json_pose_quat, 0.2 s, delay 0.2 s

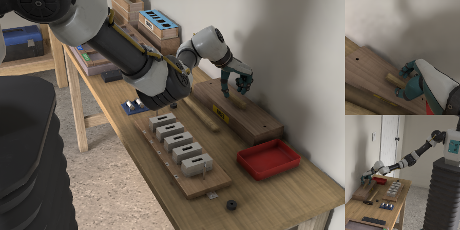R 447 -630 892, -2 -6 -100, 35 -94 5, 38, tips 15 19 125, 24 72 126, 6 72 126, -10 40 65, -22 39 59. Base. Camera -591 -311 1504, 83 -10 -55, -11 -99 1
{"arm": {"position": [0.447, -0.630, 0.892], "rotation": [0.026, 0.984, 0.177, -0.015], "gripper": 0.038, "thumb": [0.015, 0.019, 0.125], "index": [0.024, 0.072, 0.126], "middle": [0.006, 0.072, 0.126], "ring": [-0.010, 0.040, 0.065], "little": [-0.022, 0.039, 0.059]}, "base": [0.000, 0.000, 0.000]}

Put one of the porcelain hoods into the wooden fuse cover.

{"arm": {"position": [0.425, -0.556, 0.906], "rotation": [0.018, 0.984, 0.177, -0.012], "gripper": 0.037, "thumb": [0.015, 0.021, 0.124]}}
